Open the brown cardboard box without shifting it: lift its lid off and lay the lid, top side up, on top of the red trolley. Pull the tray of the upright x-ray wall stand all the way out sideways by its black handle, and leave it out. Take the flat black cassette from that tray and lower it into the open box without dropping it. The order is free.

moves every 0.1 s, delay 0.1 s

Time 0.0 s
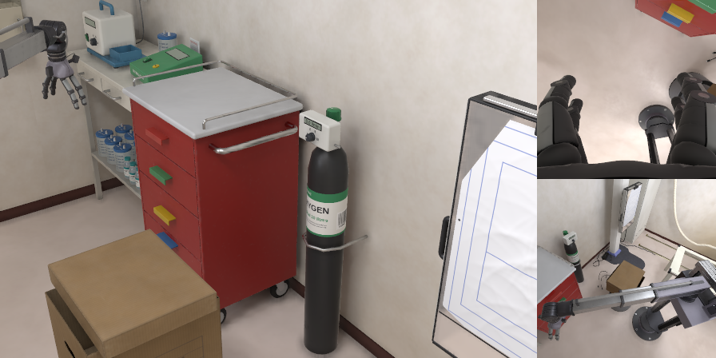C528 R317691768497599510587507451126t518426647i518574647m482574647r482426647e314630737

hold
R505500495499500498500
R512501487498500495500
R521500477496499492500
R530499467493499489500
R536497460491499486500
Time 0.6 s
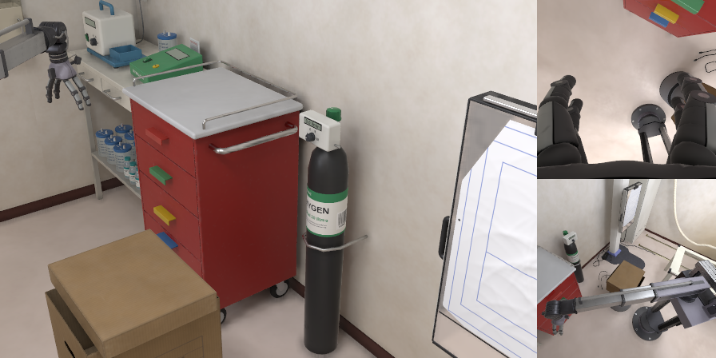C528 R324691761506600506588498452126t518426647i518574647m482574647r482426647e315630734

R539496456491499485500
R539493454490500484500
R538490453490501484500
R536488453489501484500
R535485452489501484500
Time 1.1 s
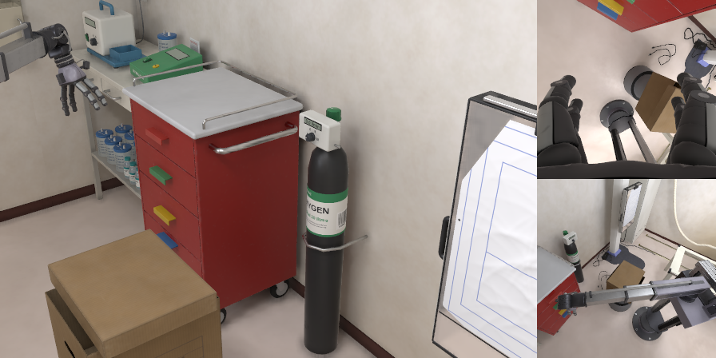C528 R345687736533594489583466455126t518426647i518574647m482574647r482426647e319630720

R534482451489501484500
R532480452489502484500
R530478452489502484500
R528476451488503485500
R525473451488504485500
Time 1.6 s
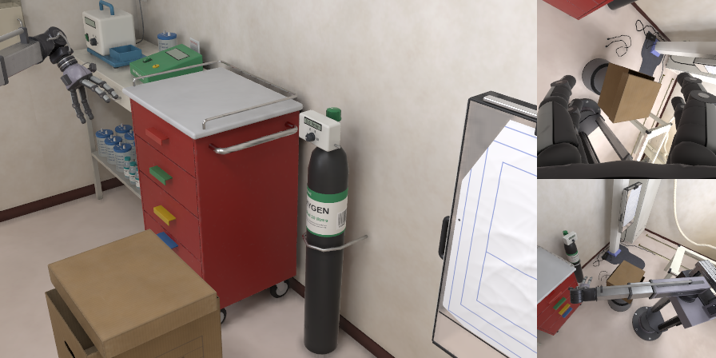C528 R363677710557577471567436463126t518426647i518574647m482574647r482426647e321630705

R524471451488504484500
R521469451488504484500
R517467451488505484500
R514466450488506484500
R512465451488506484500
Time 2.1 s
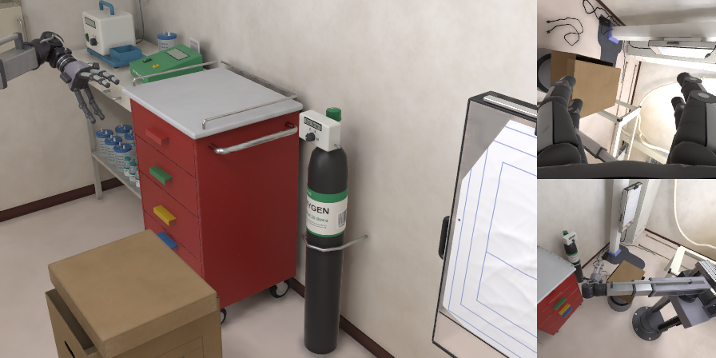C528 R375660683572550451543413475126t518426647i518574647m482574647r482426647e323630690

R508463452488506484500
R504462453488507484500
R501463455489507484500
R499465459490507486500
R497471467492506488500
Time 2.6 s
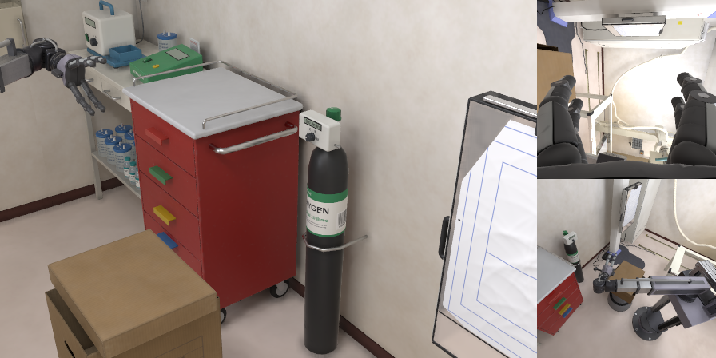C528 R379640657575517436514401490126t518426647i518574647m482574647r482426647e324630674

R496479477494504491500
R498487487496503495500
hold
R500499499
hold
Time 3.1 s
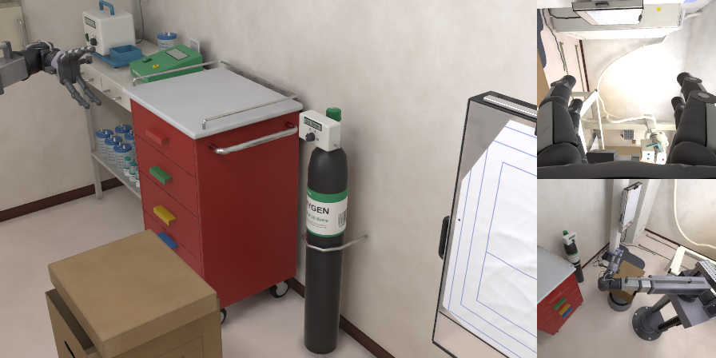C528 R377632648572504430503400498126t518426647i518574647m482574647r482426647e324630667

Rt500498499i500499500m500499500r500498499
Rt500486492i500497500m500497500r500485492
Rt500478486i500482505m500482505r500483491
Rt500481488i500482505m500482505r500483491
Ri500481504m500481504r500486491
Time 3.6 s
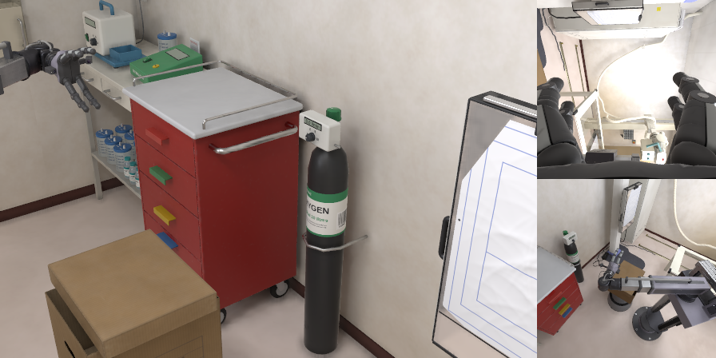C528 R377632648572504430503400498126t518410637i518565649m482565649r482413640e324630667

Rt500496497i500481502m500481502r500489491
Ri500481501m500481501r500492494
Ri500481500m500481500
Ri500481499m500481499
Ri500482498m500482498
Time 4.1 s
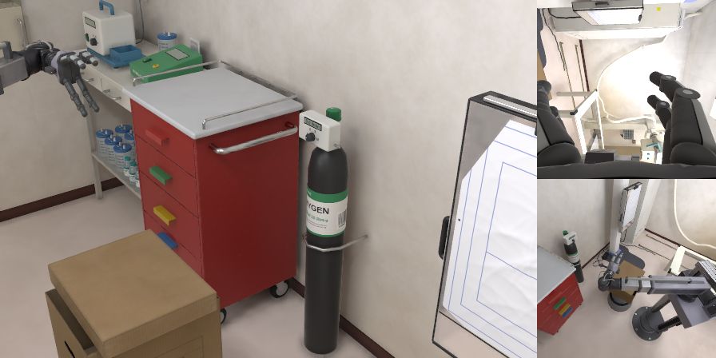C528 R377632648572504430503400498117t518403632i518536652m482536652r482398630e324630667

Ri500482497m500482497
Ri500482496m500482496
Rt500501501i500483495m500483495r500500499
Ri500487495m500487495
R500501500i500491495m500491495r500498498
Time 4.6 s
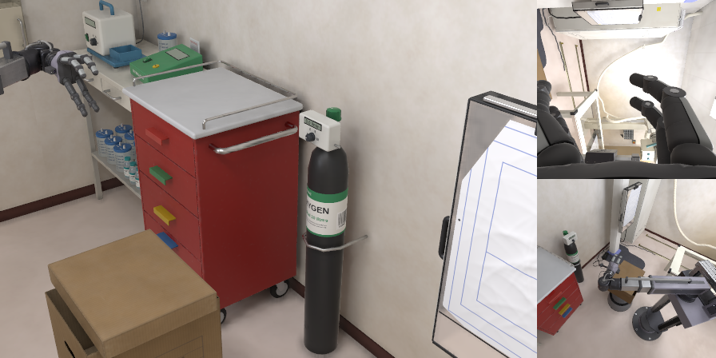C528 R377632648572504430503400498090t518403632i518510647m482510647r482400631e324630667

R500504500i500495497m500495497r500495496e500504500
R500508500e500508500
R500512500r500497497e500512500
R500515500t500499501r500501501e500515500
R500519500r500502502e500519500
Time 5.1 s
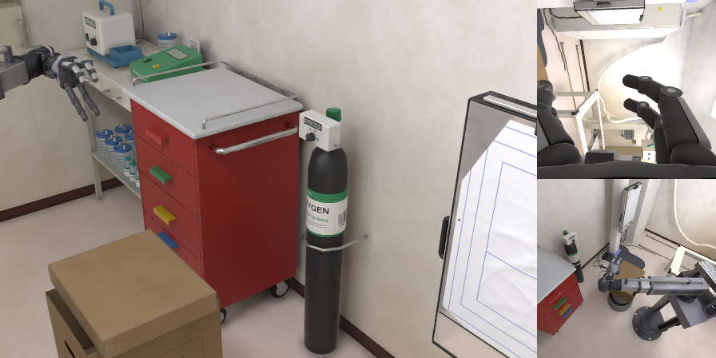C528 R377636648572504430503400497084t518404633i518503643m482503643r482397629e324633667

R500522500t500497498e500521500
R500525500t500496497e500522500
R500528500r500500499e500522500
R500527500t500498498e500522500
R500526500r500498498e500522500
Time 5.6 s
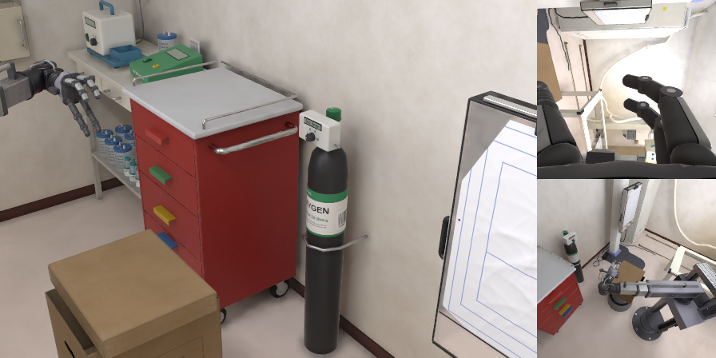C528 R377648648572505430504400497088t518399630i518503643m482503643r482400631e324644667

R500526500r500495496e500522500
R500525500t500499499e500522500
R500525500r500497498e500522500
R500526500r500501501e500522500
R500525500e500522500
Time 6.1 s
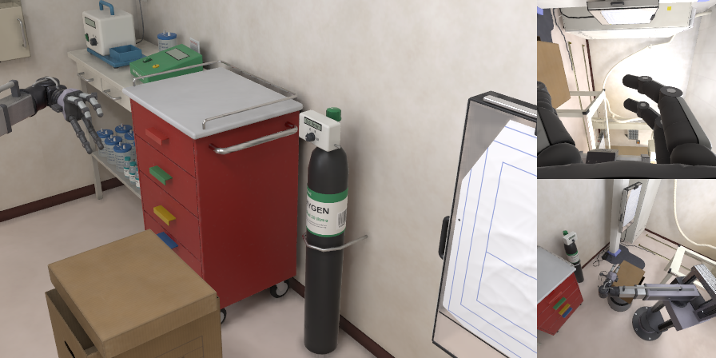C528 R377661648572505430504400496089t518398629i518503643m482503643r482397628e324657667

R500525500r500501501e500522500
R500525500e500522500
R500525500e500522500
R500524500e500522500
R500524500e500522500
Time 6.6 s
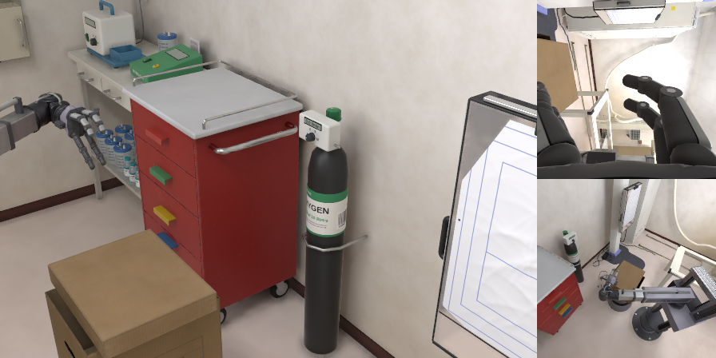C528 R377674648572506431504400496089t518398629i518503643m482503643r482398630e324669667

R500525500e500522500
R500525500e500522500
R500525500e500522500
R500525500e500523500
R500526500e500522500
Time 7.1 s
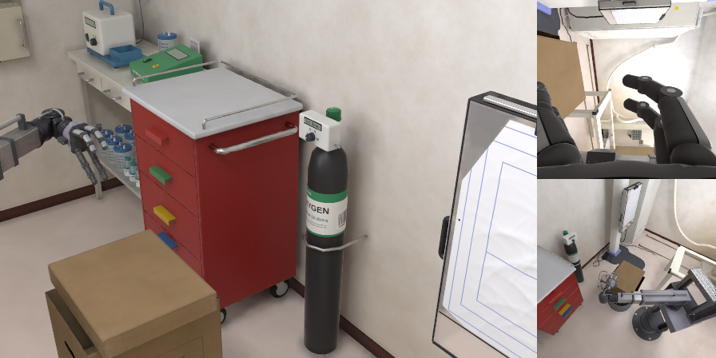C528 R377686648572505430504400496089t518398629i518503643m482503643r482398630e324682667

R500525500e500522500
R500525500e500522500
R500525500e500522500
R500525500e500522500
R500525500e500522500
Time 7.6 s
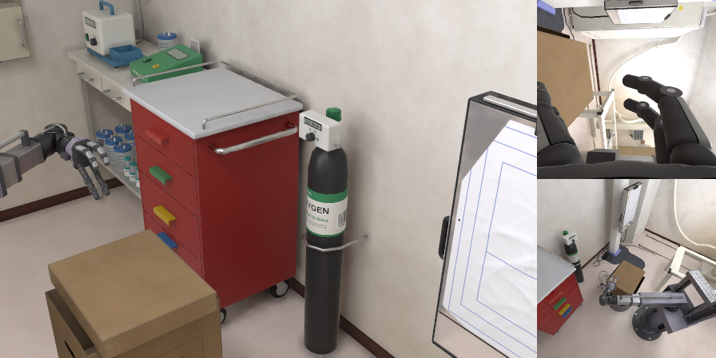C528 R377699648572505430504400496089t518398629i518503643m482503643r482398630e324694667

R500524500e500522500
R500524500e500522500
R500524500e500522500
R500522500e500522500
R500519500e500522500
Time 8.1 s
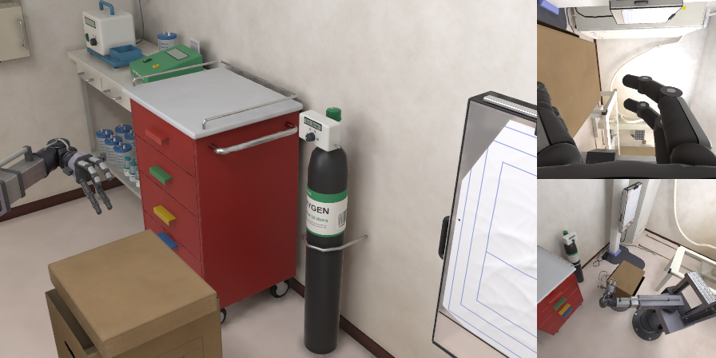C528 R377711648572505430504400497089t518398629i518503643m482503643r482398630e324707667

R500515500e500517500
R500510500e500511500
R500506500e500506500
hold
hold
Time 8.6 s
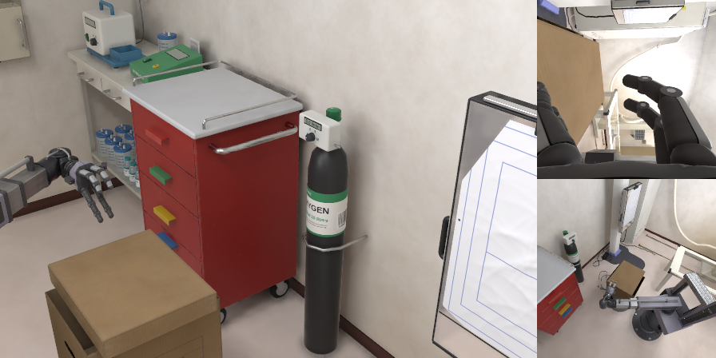C528 R377717648572504430503400498089t518398629i518503643m482503643r482398630e324715667

hold
R500502500
R500507500e500507500
R500514500e500514500
R500520500e500519500
R500525500e500522500
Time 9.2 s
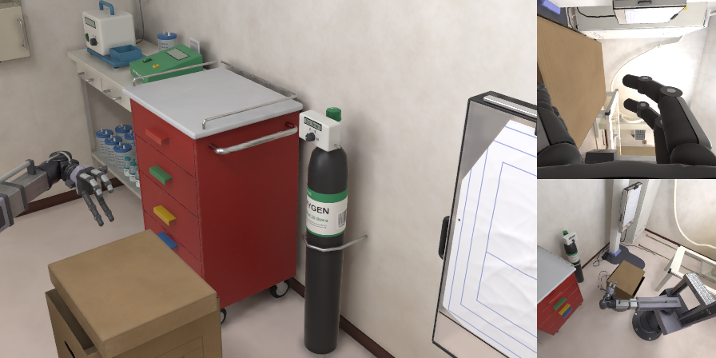C528 R377721648572504430503400497089t518398629i518503643m482503643r482398630e324717667

R500528500e500523500
R500527500e500522500
R500526500e500522500
R500525500e500522500
R500524500e500522500
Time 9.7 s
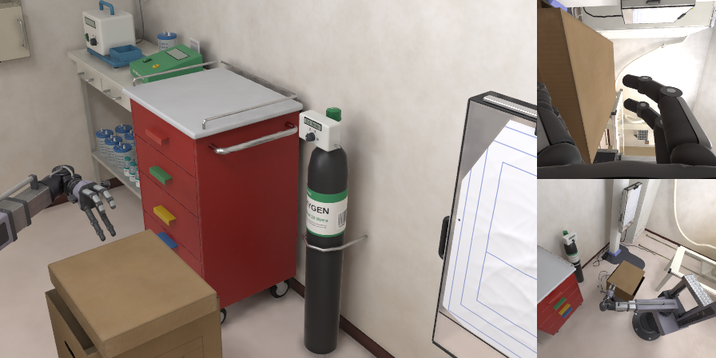C528 R377735648572505430504400496089t518398629i518503643m482503643r482398630e324730667

R500524500e500522500
R500525500e500522500
R500525500e500522500
R500525500e500523500
R500522500e500522500
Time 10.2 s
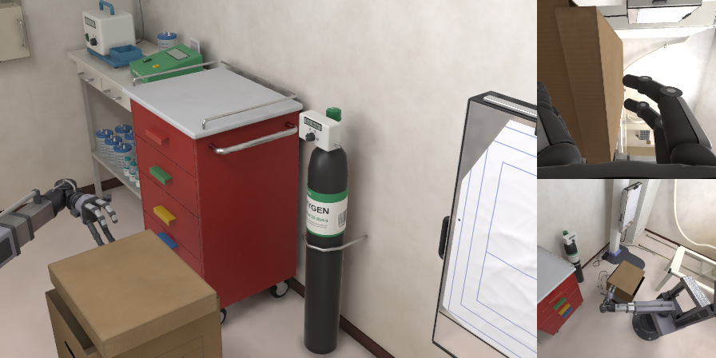C528 R377747648572505430504400496089t518398629i518503643m482503643r482398630e324742667

R500518500e500522500
R500511500e500514500
hold
hold
R499499491
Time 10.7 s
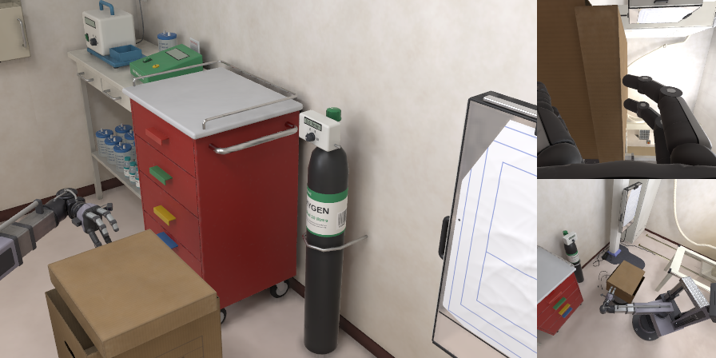C528 R377753648572504430503400498089t518398629i518503643m482503643r482398630e324751667

R498500481
R497500473
R497500471
R498500474
R498500479
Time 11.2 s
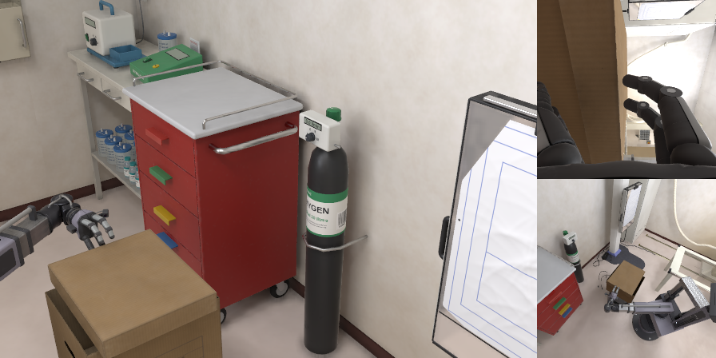C528 R376753636572504430503400498089t518398629i518503643m482503643r482398630e323751657

R498500483
R499499487
R500500493
R500500497500500500500
hold
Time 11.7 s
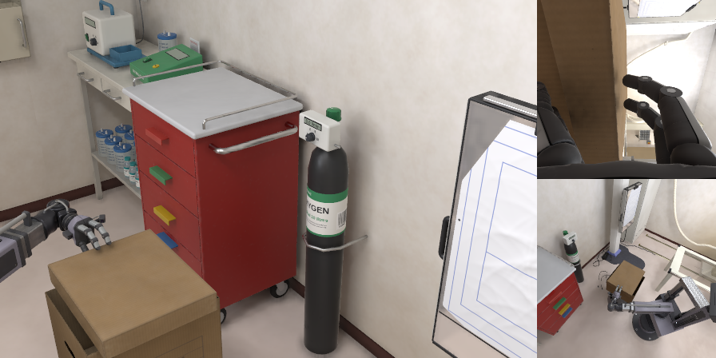C528 R376753629572504431503400498089t518398629i518503643m482503643r482398630e322751649

hold
Rt500524516i500490493m500490493r500505504
Ri500486492m500486492r500513510
Ri500487492m500487492r500516512
Rt500509505i500490492m500490492r500516510
Rt500510505i500488490m500488490
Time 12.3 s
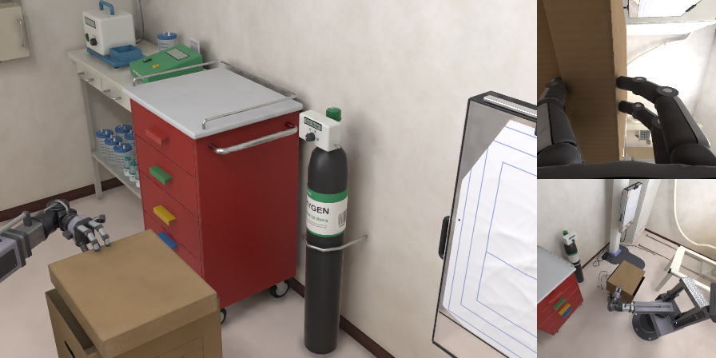C528 R376753629572503431503400498063t518415642i518494638m482494638r482408638e322751649

Rt500511506r500509505
Rt500514507m500488491r500515507
Rt500515508i500489492m500489492r500518509
Rt500518508r500516508
Rt500520508i500488491m500488491r500513506
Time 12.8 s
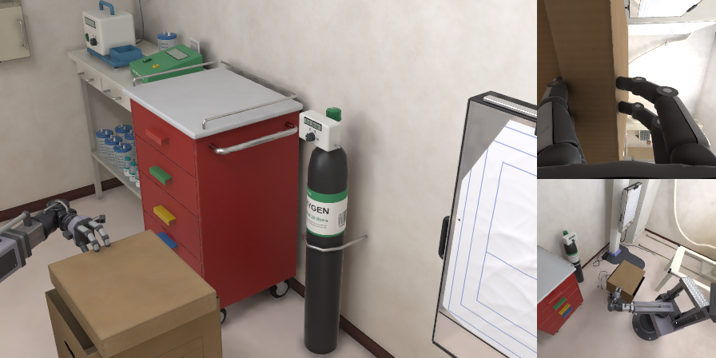C528 R376753629572504431503400497061t518417644i518494637m482494637r482415642e322751649

hold
hold
hold
hold
R500498500
hold
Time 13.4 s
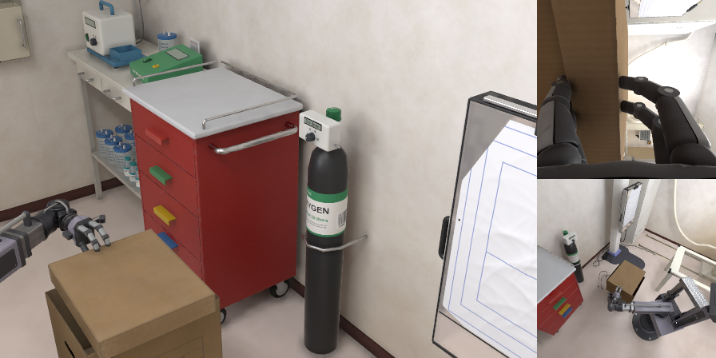C528 R376753629572504431503400497060t519421646i518497639m482496639r482419644e322751649

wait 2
R500498500
R500495500e500497500
R500491500e500493500
R500487500e500489500
R500484500e500486500
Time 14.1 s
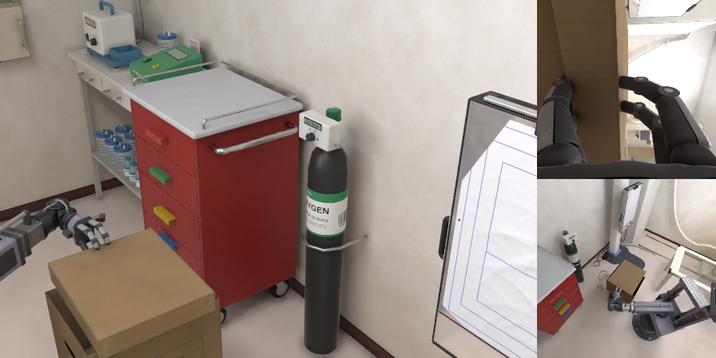C528 R376752629572504431503400497060t519421645i518497639m482496639r482420644e322749649

R500480500499500499500e500483500
R500477500e500481500
R500475500e500479500
R500471500e500477500
R500471500e500478500
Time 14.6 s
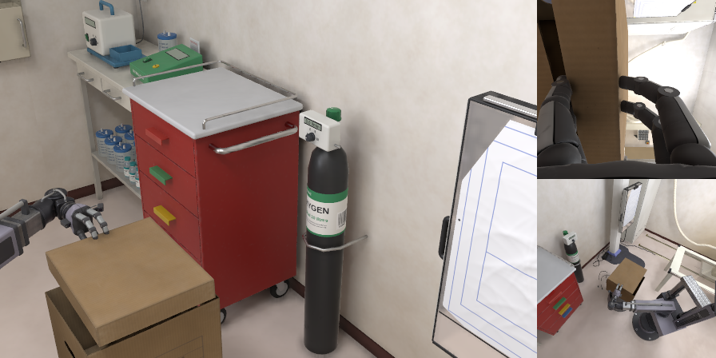C528 R376741629572503431502400498060t519421645i518497639m482496639r482420644e322740649

R500472500e500478500
R500473500e500478500
R500475500e500478500
R500474500e500478500
R500473500e500478500
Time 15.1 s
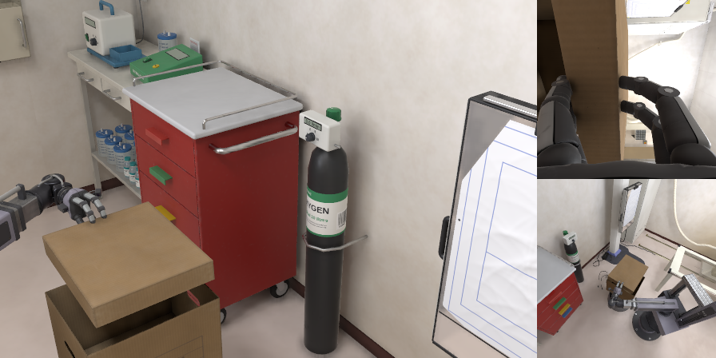C528 R376728629572502430501400499060t519421645i518497639m482496639r482420644e322727649

R500474500e500478500
R500474500e500478500
R500473500e500478500
R499474500e499478500
R499475500e499478500
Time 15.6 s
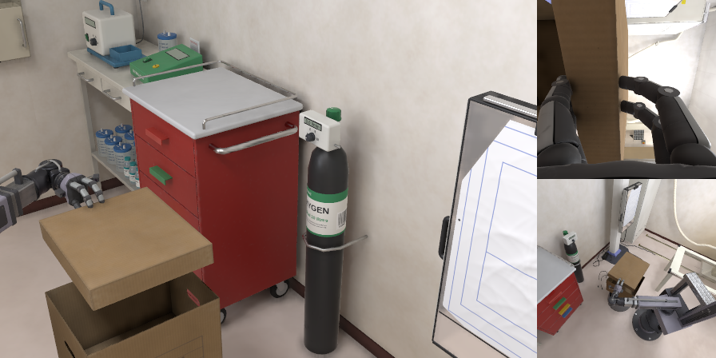C528 R376716629572502430501400499060t519421645i518497639m482496639r482420644e322715649

R500475500e500478500
R501474500e500478500
R500473500e500478500
R500474500e500478500
R500474500e500478500
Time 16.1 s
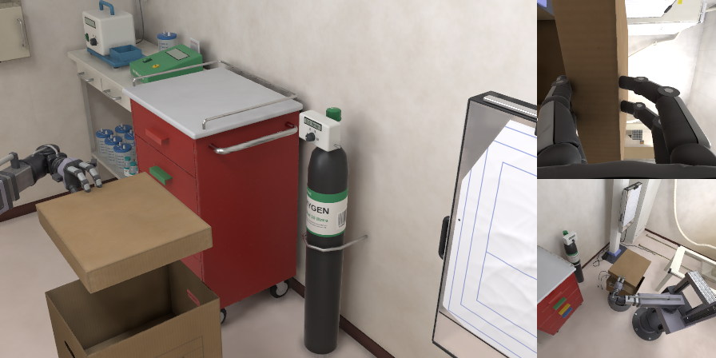C528 R376703629572502431501400499060t519421645i518497639m482496639r482420644e322702649

R500474500e500478500
R500475500e500478500
R500474500e500478500
R500474500e500478500
R500474500e500477500
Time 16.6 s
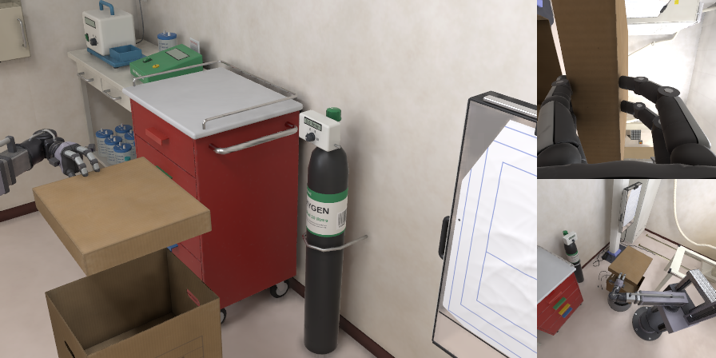C528 R376691629572502430501400499060t519421645i518497639m482496639r482420644e322690649

R500474500e500478500
R500474500e500478500
R500474500e500478500
R500474500e500478500
R500475500e500478500
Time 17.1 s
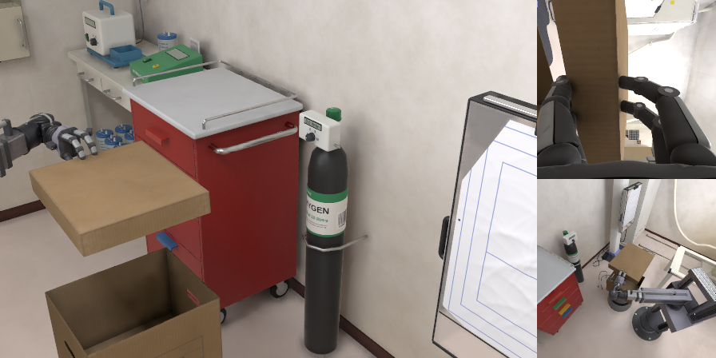C528 R376678629572502430501400499060t519421646i518497639m482496639r482420644e322677649

R500476500e500478500
R500479500e500478500
R500483500e500481500
R500487500e500487500
R500492500e500492500
